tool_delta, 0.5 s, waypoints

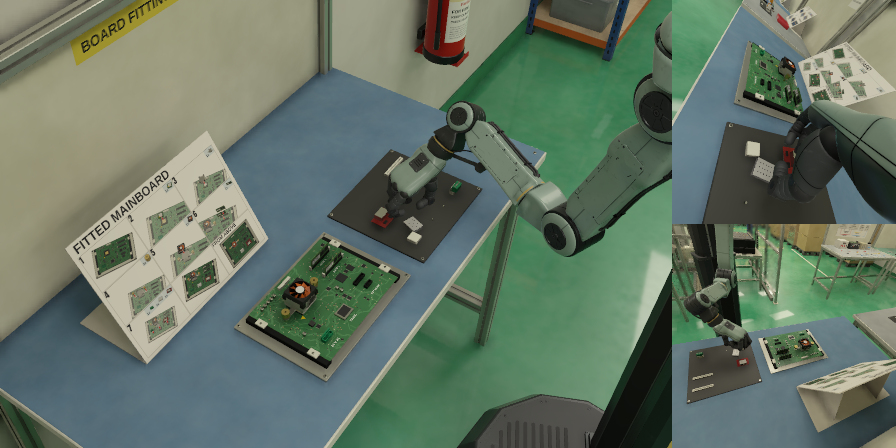R 179 1331 1328, -7 100 6, -88 -3 -48, 18, tips 22 29 128, 23 81 130, 8 52 89, -13 48 79. Camera 1387, 0 72 70, 100 -1 0

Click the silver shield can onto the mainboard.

R502486533503509485499t500500501i499502501m500501501r500501501
